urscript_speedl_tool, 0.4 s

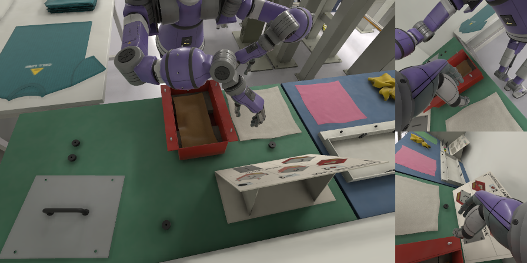R 185 538 408, 2 100 0, 93 -2 -36, 40, tips 15 19 124, 21 75 125, 4 74 125, -13 75 121. L 187 537 634, -2 100 -1, 99 2 15, 40, tips 15 -19 124, 21 -74 125, 4 -74 126, -13 -75 122. Base. Camera 731, 2 84 54, 100 -2 0

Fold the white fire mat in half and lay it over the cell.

speedl(in_tool([0.000, 0.000, 0.000, 0.00, 0.00, 0.00]), a=5) # right
rq_move(148) # right
set_thumb([0.000, 0.000, 0.000]) # right
set_index([0.000, 0.000, 0.000]) # right
set_middle([0.000, 0.000, 0.000]) # right
set_ring([0.000, 0.000, 0.000]) # right
speedl(in_tool([0.000, 0.001, 0.001, 0.00, 0.00, 0.00]), a=5) # left
rq_move(149) # left
set_thumb([0.000, 0.000, 0.000]) # left
set_index([0.000, 0.000, 0.000]) # left
set_middle([0.000, 0.000, 0.000]) # left
set_ring([0.000, 0.000, 0.000]) # left
set_base([0.013, 0.128, 0.339])
